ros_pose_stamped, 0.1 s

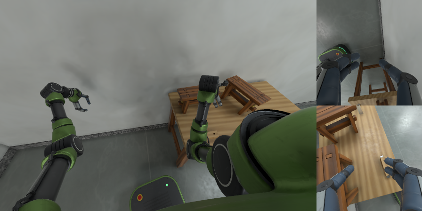R 415 -519 1067, -21 -54 -82, -94 35 1, 69, tips 0 -44 146, 12 43 147, -12 43 147. L 766 289 939, -4 -15 -99, 88 -47 4, 44, tips 0 31 146, 12 -29 147, -12 -31 147. Base. Camera 106 -27 1578, 59 -22 -78, -35 -94 0
right_pose: {position: {x: 0.4149, y: -0.5185, z: 1.0666}, orientation: {x: 0.544, y: -0.783, z: 0.170, w: 0.249}}
right_gripper: {position: 0.0694}
right_thumb: {thumb_x: 0.0000, thumb_y: -0.0438, thumb_z: 0.1456}
right_index: {index_x: 0.0115, index_y: 0.0426, index_z: 0.1466}
right_middle: {middle_x: -0.0115, middle_y: 0.0428, middle_z: 0.1465}
left_pose: {position: {x: 0.7656, y: 0.2892, z: 0.9392}, orientation: {x: 0.856, y: 0.510, z: -0.055, w: 0.057}}
left_gripper: {position: 0.0436}
left_thumb: {thumb_x: 0.0000, thumb_y: 0.0308, thumb_z: 0.1457}
left_index: {index_x: 0.0115, index_y: -0.0293, index_z: 0.1467}
left_middle: {middle_x: -0.0115, middle_y: -0.0305, middle_z: 0.1468}
base: {forward: 0.0000, left: 0.0000, turn_left: 0.000}

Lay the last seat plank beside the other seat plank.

finished: true
